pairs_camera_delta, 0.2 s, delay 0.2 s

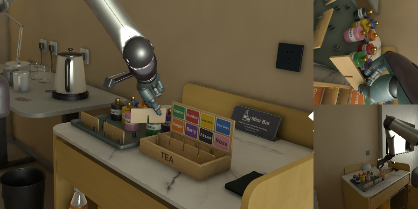R 1 17 1115, 45 82 37, -29 -26 92, 0, tips 15 39 124, 24 53 125, 6 52 125, -9 41 57, -21 38 54. Base. Camera 417, 5 -97 -25

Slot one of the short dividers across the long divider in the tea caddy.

position x=+46 y=+8 z=-31 rotation rx=+0.7 ry=-19.9 rz=-4.9 thumb thumb_x=+2 thumb_y=+19 thumb_z=-8 index index_x=-2 index_y=-9 index_z=-4 middle middle_x=-1 middle_y=-10 middle_z=-5 ring ring_x=+0 ring_y=+0 ring_z=+0 little little_x=+1 little_y=+0 little_z=+0 | base forward=+0 left=+0 turn_left=+0.0
